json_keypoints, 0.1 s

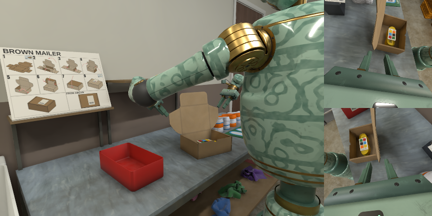R 578 -206 221, -1 67 -74, 100 2 0, 36. L 561 210 221, 3 -67 -74, -100 -3 -1, 36. Base. Camera -324 652 422, 89 -43 -17, -44 -90 -2
{"right": {"points": [579.8, -286.6, 309.8, 550.4, -207.0, 220.5, 606.3, -205.8, 220.7]}, "left": {"points": [558.0, 290.8, 310.0, 533.6, 209.4, 220.7, 589.2, 211.0, 221.5]}, "base": [0.0, 0.0, 0.000]}

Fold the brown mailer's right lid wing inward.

{"right": {"points": [579.8, -286.6, 309.1, 550.4, -207.0, 219.8, 606.3, -205.8, 220.0]}, "left": {"points": [559.0, 290.7, 308.7, 534.3, 208.9, 219.9, 589.8, 210.5, 220.4]}}
